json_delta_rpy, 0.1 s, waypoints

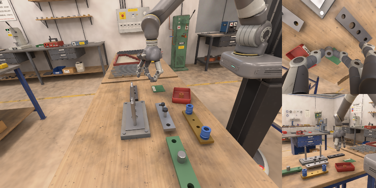R 599 93 980, 0 -1 -100, 70 -71 1, 19, tips 0 -22 175, 30 94 176, 0 20 178, -30 94 176. Camera 591 803 1261, 10 -87 -48, -99 -8 -7

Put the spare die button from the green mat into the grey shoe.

{"arm": {"position": {"x": 30.6, "y": 85.1, "z": 42.3}, "rotation": {"roll": 0.1, "pitch": 0.1, "yaw": 0.3}, "grip": 0.03, "thumb": {"thumb_x": 0.0, "thumb_y": 7.9, "thumb_z": -2.8}, "index": {"index_x": 0.0, "index_y": 0.1, "index_z": -0.1}, "middle": {"middle_x": 0.0, "middle_y": -12.9, "middle_z": -4.6}, "ring": {"ring_x": 0.0, "ring_y": 0.1, "ring_z": -0.1}}}
